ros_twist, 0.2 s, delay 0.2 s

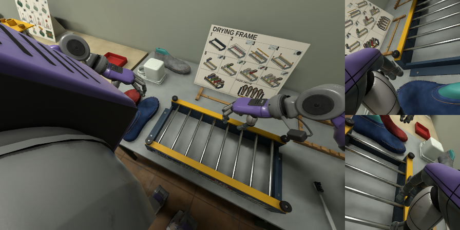R 432 18 145, 0 0 -100, 0 100 0, 34, tips 15 22 124, 24 71 125, 7 72 125, -10 40 66. L 279 409 147, 0 0 -100, -75 66 0, 94, tips 15 8 124, 21 -100 126, 4 -102 125, -13 -103 122. Base. Head 40 57. Camera 122 45 542, 41 35 -84, 65 -76 0

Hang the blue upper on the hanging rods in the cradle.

right_twist: {linear: {x: 0.000, y: 0.000, z: 0.000}, angular: {x: 0.00, y: 0.00, z: 0.00}}
right_gripper: {position: 0.035}
right_thumb: {thumb_x: 0.000, thumb_y: 0.000, thumb_z: 0.000}
right_index: {index_x: 0.000, index_y: 0.000, index_z: 0.000}
right_middle: {middle_x: 0.000, middle_y: 0.000, middle_z: 0.000}
right_ring: {ring_x: 0.000, ring_y: 0.000, ring_z: 0.000}
left_twist: {linear: {x: -0.030, y: -0.053, z: -0.033}, angular: {x: 0.01, y: -0.01, z: -0.72}}
left_gripper: {position: 0.095}
left_thumb: {thumb_x: 0.000, thumb_y: 0.000, thumb_z: 0.000}
left_index: {index_x: 0.000, index_y: 0.000, index_z: 0.000}
left_middle: {middle_x: 0.000, middle_y: 0.000, middle_z: 0.000}
left_ring: {ring_x: 0.000, ring_y: 0.000, ring_z: 0.000}
cmd_vel: {linear: {x: 0.000, y: 0.000}, angular: {z: 0.00}}
head: {pan: 0.00, tilt: 0.00}
